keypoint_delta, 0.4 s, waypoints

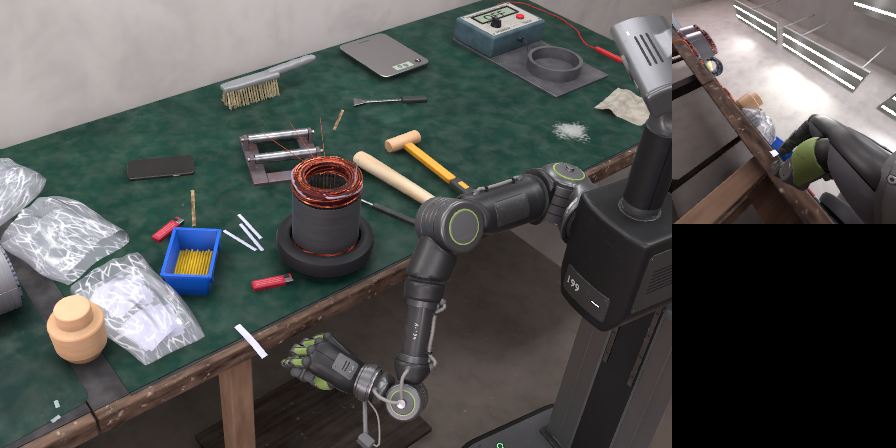R -41 1106 958, -70 55 45, -57 -81 12, 4, tips 17 36 112, 19 63 112, 6 49 70, -12 46 63, -26 44 58. Camera 1877, 2 63 78, 100 -3 0

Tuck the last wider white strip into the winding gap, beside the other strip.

R498530497469442515475424506t499496502i499505501m500500501r500501500l500500500
